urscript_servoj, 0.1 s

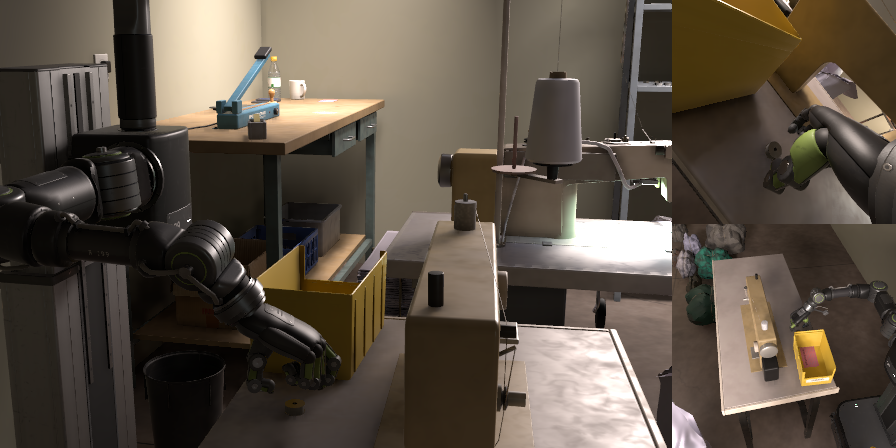R joints 96 104 81 102 -79 -52 -23, 440 -393 787, 0 0 -100, 96 29 0, 32, tips 19 17 99, 19 82 97, 6 50 70, -12 47 64, -26 44 58. Torso joints 623. Camera 705 -1298 1218, -22 95 -22, 97 23 0
servoj([1.6732, 1.8091, 1.4214, 1.7876, -1.3703, -0.9163, -0.3971])
rq_move(157)
set_thumb([0.019, 0.017, 0.099])
set_index([0.019, 0.082, 0.097])
set_middle([0.006, 0.050, 0.070])
set_ring([-0.012, 0.047, 0.064])
set_little([-0.026, 0.044, 0.058])
set_torso([0.623])

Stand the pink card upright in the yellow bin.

servoj([1.6968, 1.8102, 1.4596, 1.7879, -1.3709, -0.9775, -0.3823])
rq_move(160)
set_thumb([0.018, 0.019, 0.098])
set_middle([0.006, 0.050, 0.069])
set_ring([-0.012, 0.046, 0.063])
